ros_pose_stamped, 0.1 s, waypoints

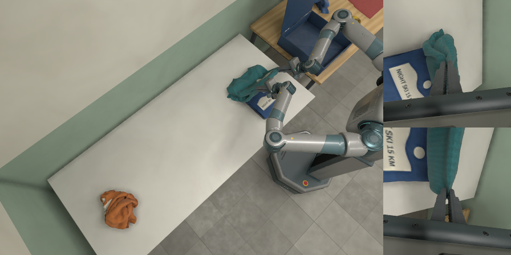R 613 -143 1023, 59 -16 -79, 76 -20 61, 7. L 670 70 1023, 59 -16 -79, 77 -20 61, 5. Base. Camera 602 967 2425, 19 -29 -94, -84 -54 -1
right_pose: {position: {x: 0.6129, y: -0.1435, z: 1.0229}, orientation: {x: 0.750, y: 0.577, z: 0.197, w: 0.257}}
right_gripper: {position: 0.0071}
left_pose: {position: {x: 0.6703, y: 0.0701, z: 1.0232}, orientation: {x: 0.751, y: 0.576, z: 0.194, w: 0.256}}
left_gripper: {position: 0.0046}
base: {forward: 0.0000, left: 0.0000, turn_left: 0.000}

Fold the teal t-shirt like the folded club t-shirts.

right_pose: {position: {x: 0.5727, y: -0.1328, z: 0.9825}, orientation: {x: 0.751, y: 0.578, z: 0.194, w: 0.254}}
right_gripper: {position: 0.0061}
left_pose: {position: {x: 0.6307, y: 0.0818, z: 0.9830}, orientation: {x: 0.753, y: 0.579, z: 0.189, w: 0.248}}
left_gripper: {position: 0.0000}
base: {forward: 0.0002, left: 0.0002, turn_left: 0.000}
